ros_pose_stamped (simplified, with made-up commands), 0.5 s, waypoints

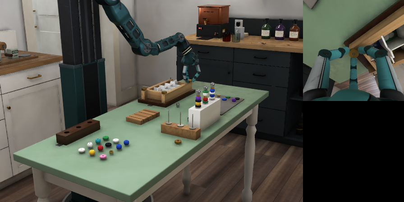R 253 481 81, 0 -1 -100, -91 -42 1, 25, tips 0 -21 151, 19 11 151, -17 10 151. Base. Camera 1353 -1413 644, -56 77 -30, 81 58 -2
pose: {position: {x: 0.2528, y: 0.4805, z: 0.0810}, orientation: {x: 0.842, y: -0.539, z: 0.003, w: 0.005}}
gripper: {position: 0.0251}
thumb: {thumb_x: 0.0000, thumb_y: -0.0209, thumb_z: 0.1511}
index: {index_x: 0.0187, index_y: 0.0108, index_z: 0.1508}
middle: {middle_x: -0.0174, middle_y: 0.0101, middle_z: 0.1513}
base: {forward: 0.0000, left: 0.0000, turn_left: 0.000}

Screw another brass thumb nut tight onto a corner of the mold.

pose: {position: {x: 0.2527, y: 0.4803, z: 0.0811}, orientation: {x: 0.953, y: -0.301, z: 0.004, w: 0.001}}
gripper: {position: 0.0053}
thumb: {thumb_x: 0.0000, thumb_y: -0.0006, thumb_z: 0.1404}
index: {index_x: -0.0064, index_y: -0.0037, index_z: 0.1351}
middle: {middle_x: 0.0094, middle_y: -0.0054, middle_z: 0.1339}
